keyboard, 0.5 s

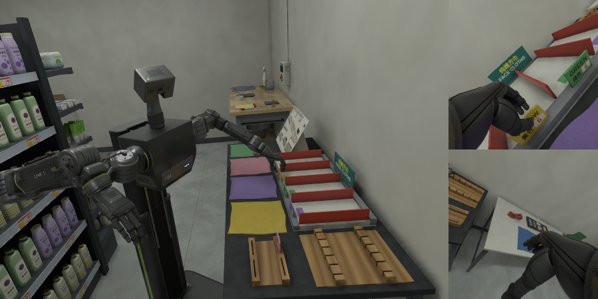R -271 405 557, 0 100 0, 85 0 -52, 81, tips 13 -10 103, 18 89 104, 3 90 105, -11 90 102, -24 88 86. L 235 702 1398, 18 98 -11, -95 20 23, 15, tips 13 -26 104, 17 -53 106, 3 -53 105, -11 -54 102, -23 -55 92. Base. Camera 782, -4 37 93, 100 10 0

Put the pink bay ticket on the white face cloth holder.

L> a32 r17 s88 k1 j2
